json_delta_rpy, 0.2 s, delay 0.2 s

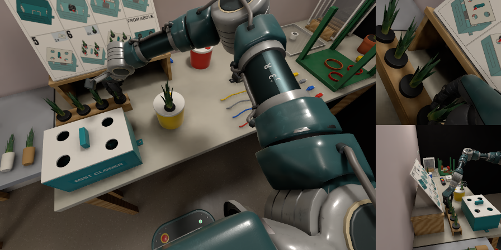R 636 64 77, 0 0 -100, 86 52 0, 15, tips 15 32 124, 23 61 125, 6 62 125, -10 40 64, -21 39 58. Base. Head -22 57. Camera 119 -28 556, 50 -20 -84, -37 -93 0

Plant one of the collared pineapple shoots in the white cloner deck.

{"arm": {"position": {"x": 0.4, "y": 0.3, "z": 12.0}, "grip": 0.00, "little": {"little_x": 0.8, "little_y": 1.0, "little_z": -1.6}}}
